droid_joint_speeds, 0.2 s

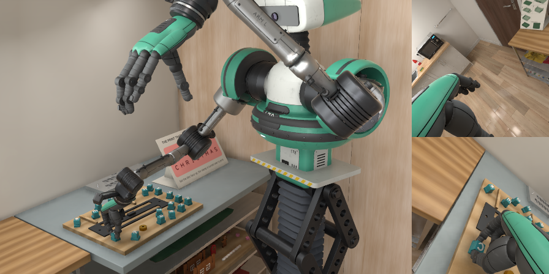R joints 24 30 -35 86 5 -98 101, 474 -304 39, -2 6 -100, 23 -97 -7, 4, tips 15 33 124, 16 61 125, 6 44 66, -9 41 58, -21 40 53. L joints 98 38 -51 75 62 -103 26, 562 248 575, 0 0 -100, -100 0 0, 96, tips 15 12 123, 21 -106 124, 4 -106 125, -13 -107 122, -28 -104 102. Torso joints 424. Base. Camera 875 902 728, -51 -81 -29, -84 54 -3

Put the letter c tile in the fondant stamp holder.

[0.07, 0.19, 0.01, 0.32, 0.19, -0.27, -0.02, 1.00, 0.000, 0.000, 0.000, 0.000, 0.000, 0.000, 0.000, 0.000, -0.007, 0.000, 0.000, 0.000, -0.001, 0.003, -0.006, 0.02, -0.01, 0.00, -0.02, 0.00, -0.01, -0.01, 0.00, 0.000, 0.000, 0.000, 0.000, 0.000, 0.000, 0.000, 0.000, 0.000, 0.000, 0.000, 0.000, 0.000, 0.000, 0.000, -0.006, 0.000, 0.000, 0.00]
